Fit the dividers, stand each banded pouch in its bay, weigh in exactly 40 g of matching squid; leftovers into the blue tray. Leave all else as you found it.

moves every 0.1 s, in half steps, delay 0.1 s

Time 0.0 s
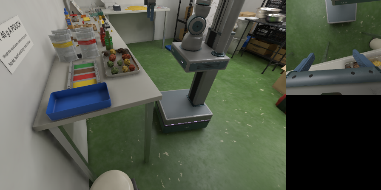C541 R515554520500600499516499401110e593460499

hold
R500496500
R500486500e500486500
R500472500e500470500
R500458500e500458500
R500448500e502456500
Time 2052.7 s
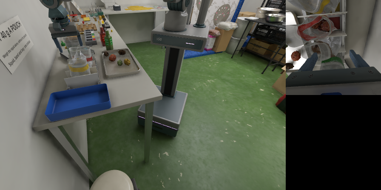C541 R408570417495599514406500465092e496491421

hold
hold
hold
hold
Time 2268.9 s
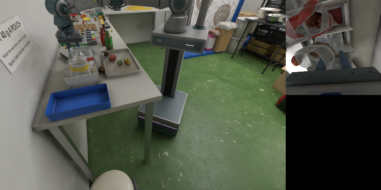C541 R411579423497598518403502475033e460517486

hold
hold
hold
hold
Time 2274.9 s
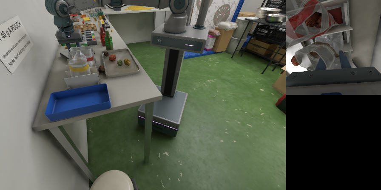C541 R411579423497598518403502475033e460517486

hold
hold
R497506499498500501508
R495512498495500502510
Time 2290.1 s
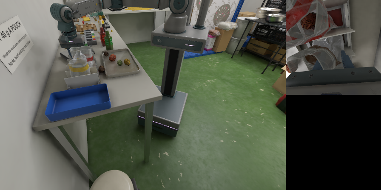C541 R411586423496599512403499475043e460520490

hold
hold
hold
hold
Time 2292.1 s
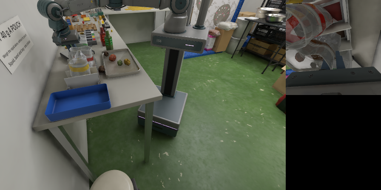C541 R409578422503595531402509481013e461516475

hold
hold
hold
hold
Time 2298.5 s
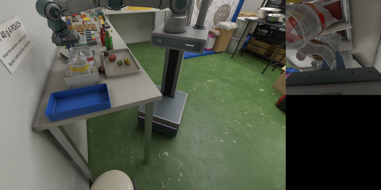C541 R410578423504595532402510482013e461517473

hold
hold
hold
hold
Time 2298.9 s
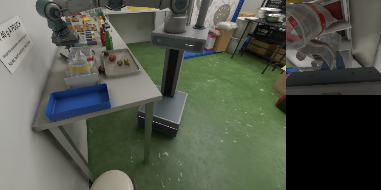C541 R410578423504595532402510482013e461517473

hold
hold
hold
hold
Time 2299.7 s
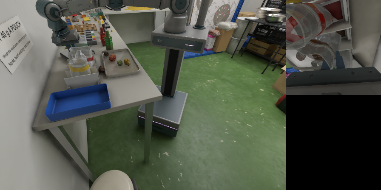C541 R410578423504595532402510482013e461517473

hold
hold
hold
hold
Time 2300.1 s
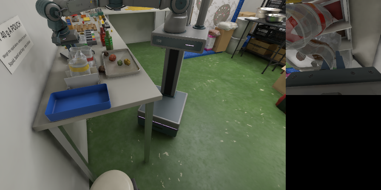C541 R410578423504595532402510482013e461517473

hold
hold
hold
hold
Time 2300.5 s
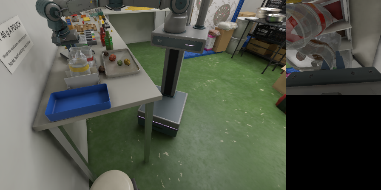C541 R410578423504595532402510482013e461517473

hold
hold
hold
hold
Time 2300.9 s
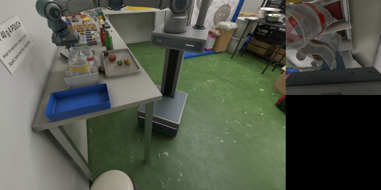C541 R410578423504595532402510482013e461517473

hold
hold
hold
hold
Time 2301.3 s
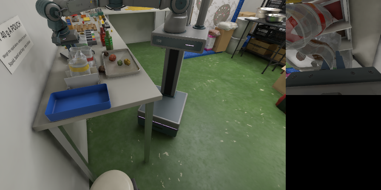C541 R410578423504595532402510482013e461517473

hold
hold
hold
hold
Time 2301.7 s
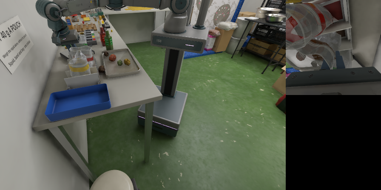C541 R410578423504595532402510482013e461517473

hold
R500498500500500500504
hold
R498500501
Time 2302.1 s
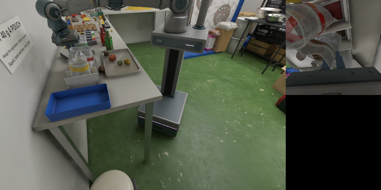C541 R409578423504595532402510482017e462516473

hold
R500500500500500500504
R500500500
R500500500500500500504
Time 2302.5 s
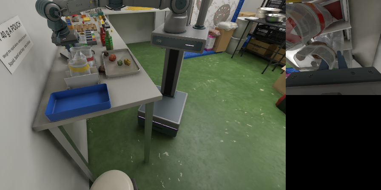C541 R409578423504595532402510482021e462517473

hold
R501500502500500500504
hold
R501500502500500500504
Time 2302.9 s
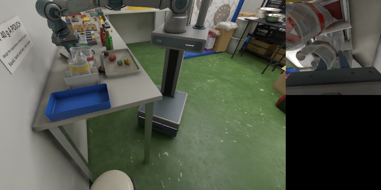C541 R409578423504595532402510482029e462517473

R500500500
hold
hold
hold
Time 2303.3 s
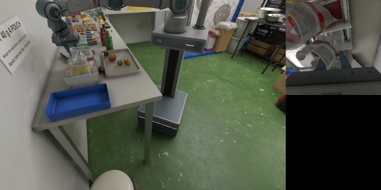C541 R409578423504595532402510482033e461517473

hold
hold
hold
hold
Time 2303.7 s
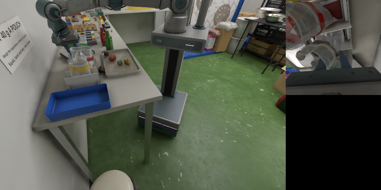C541 R409578423504595532402510482033e461517473

hold
hold
hold
hold
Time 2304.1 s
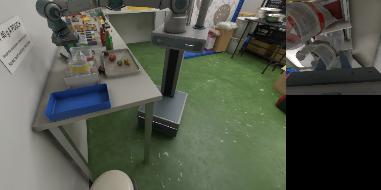C541 R409578423504595532402510482033e461517473

hold
hold
hold
hold
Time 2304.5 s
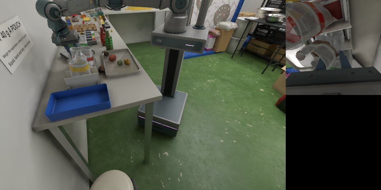C541 R409578423504595532402510482033e461517473

hold
hold
hold
hold
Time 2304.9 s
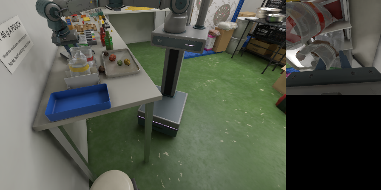C541 R409578423504595532402510482033e461517473

hold
hold
hold
hold
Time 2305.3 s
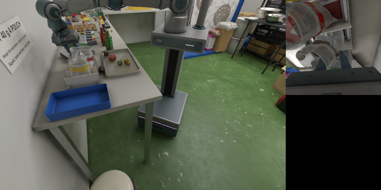C541 R409578423504595532402510482033e461517473

hold
hold
hold
hold
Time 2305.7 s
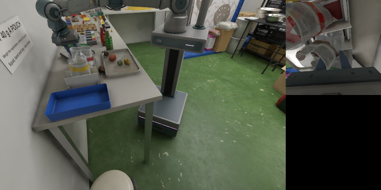C541 R409578423504595532402510482033e461517473

hold
hold
hold
hold
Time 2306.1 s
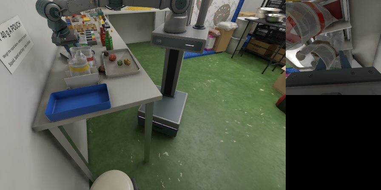C541 R409578423504595532402510482033e461517473

hold
hold
hold
hold
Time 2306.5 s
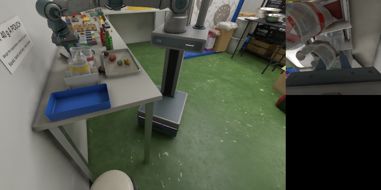C541 R409578423504595532402510482033e461517473

hold
hold
hold
hold
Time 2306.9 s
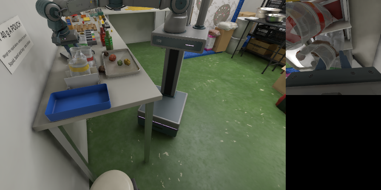C541 R409578423504595532402510482033e461517473

hold
hold
hold
hold
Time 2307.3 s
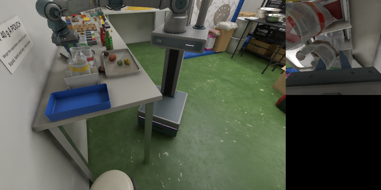C541 R409578423504595532402510482033e461517473

hold
hold
hold
hold
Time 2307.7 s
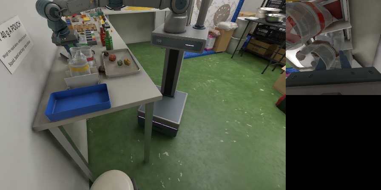C541 R409578423504595532402510482033e461517473

hold
hold
hold
hold
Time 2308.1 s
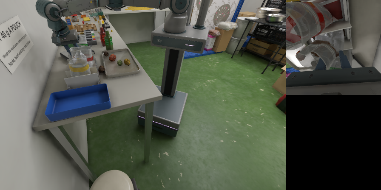C541 R409578423504595532402510482033e461517473

hold
hold
hold
hold
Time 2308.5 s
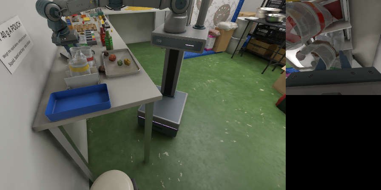C541 R409578423504595532402510482033e461517473

hold
hold
hold
hold
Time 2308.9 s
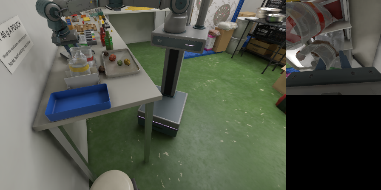C541 R409578423504595532402510482033e461517473

hold
hold
hold
hold
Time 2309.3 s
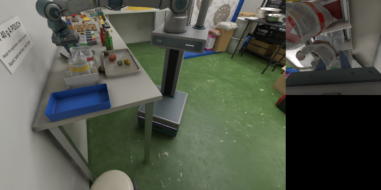C541 R409578423504595532402510482033e461517473

hold
hold
hold
hold
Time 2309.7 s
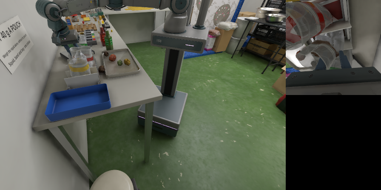C541 R409578423504595532402510482033e461517473

hold
hold
hold
hold
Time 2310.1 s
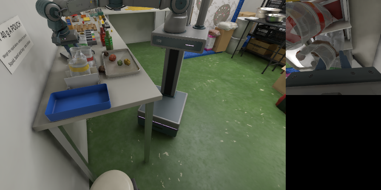C541 R409578423504595532402510482033e461517473

hold
hold
hold
hold
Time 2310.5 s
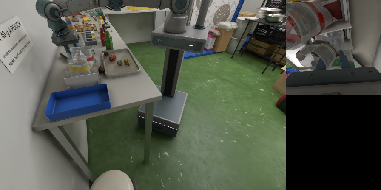C541 R409578423504595532402510482033e461517473

hold
hold
hold
hold
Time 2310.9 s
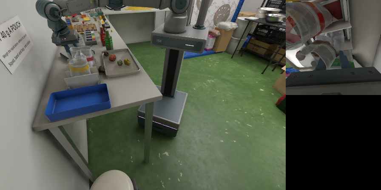C541 R409578423504595532402510482033e461517473

hold
hold
hold
hold
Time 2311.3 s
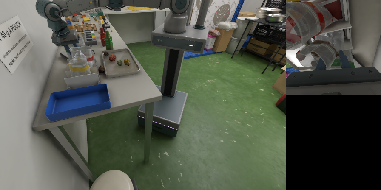C541 R409578423504595532402510482033e461517473

hold
hold
hold
hold
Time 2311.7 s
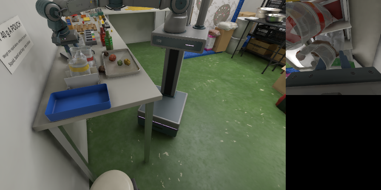C541 R409578423504595532402510482033e461517473

hold
hold
hold
hold
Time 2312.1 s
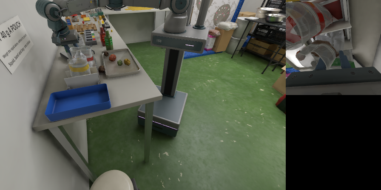C541 R409578423504595532402510482033e461517473

hold
R499496503497514508504
R498492505493526514500
R497490508491532519500
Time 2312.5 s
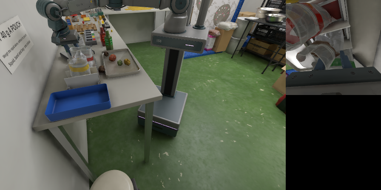C541 R409578423503595532402508484037e461516474

R498492505490534517500
R498494505490534517500
R499494507492534517500
R501494506492534517503
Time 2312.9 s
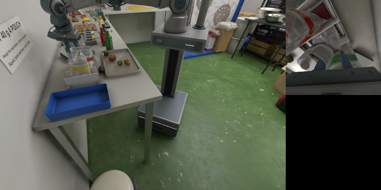C541 R409577425497597525401494511037e461514481

R502494504491534515500
R502494505491536515500
R502494505490536513500
R505496507490536513500
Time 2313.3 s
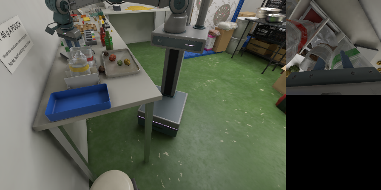C541 R409575426492597521408485536040e461512487

R504498505490536511496
R504498505490534511500
R506496504490534511500
R508498503490536511500e499504527
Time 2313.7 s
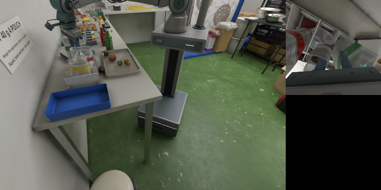C541 R410575427488598516421481558036e461511493

R508498503490536511494
R505502502490536511500
R506502504491534508500
R505500502493522505500
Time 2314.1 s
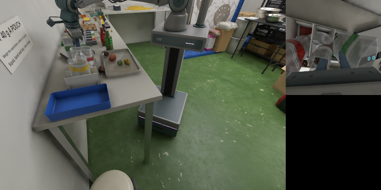C541 R411575427484598513440480578030e461511498

hold
R500500500
hold
hold
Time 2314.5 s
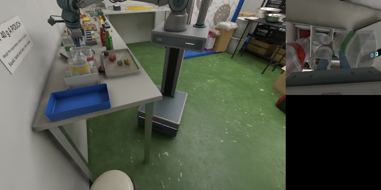C541 R412575428483598512446481582030e461511499

hold
hold
hold
hold
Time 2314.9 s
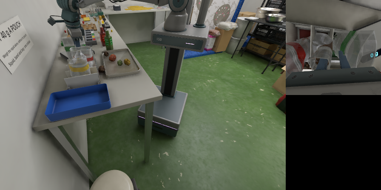C541 R412575428483598512446481582030e461511499

hold
hold
hold
hold
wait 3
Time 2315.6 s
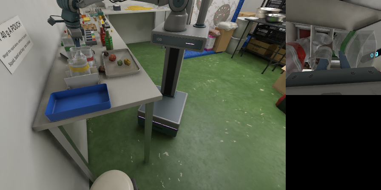C541 R412575428483598512446481582030e461511499

hold
hold
hold
hold
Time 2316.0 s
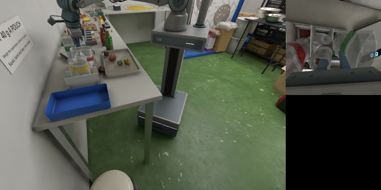C541 R412575428483598512446481582030e461511499

hold
hold
hold
hold
hold
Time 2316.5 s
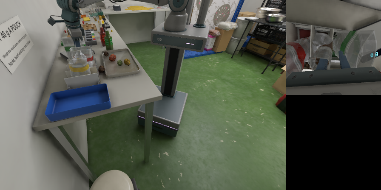C541 R412575428483598512446481582030e461511499

hold
hold
hold
hold
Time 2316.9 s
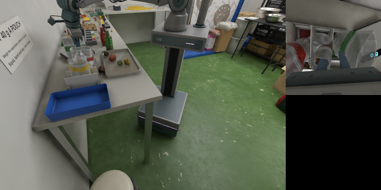C541 R412575428483598512446481582030e461511499

hold
hold
hold
hold
hold
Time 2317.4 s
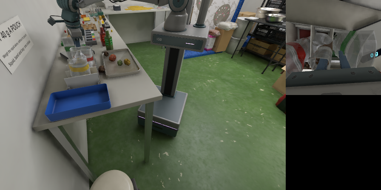C541 R412575428483598512446481582030e461511499

hold
hold
hold
hold
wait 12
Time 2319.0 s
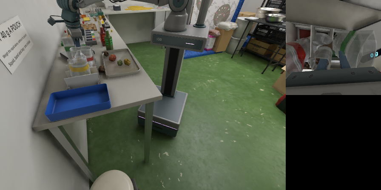C541 R412575428483598512446481582030e461511499

hold
hold
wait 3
R503500497500500500497
R504500494
